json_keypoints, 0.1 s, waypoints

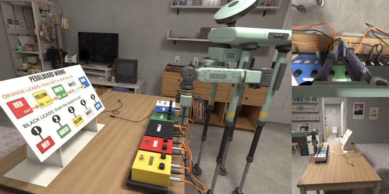R 508 348 832, -1 0 -100, 25 97 -1, 9. Base. Camera 773 1084 1216, -9 -94 -33, -100 8 5
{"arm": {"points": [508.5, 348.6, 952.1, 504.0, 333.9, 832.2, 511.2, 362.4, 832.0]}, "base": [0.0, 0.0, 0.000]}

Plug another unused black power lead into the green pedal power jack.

{"arm": {"points": [507.8, 348.5, 944.3, 505.7, 338.8, 824.3, 510.6, 358.2, 824.3]}, "base": [0.9, 0.6, -0.001]}
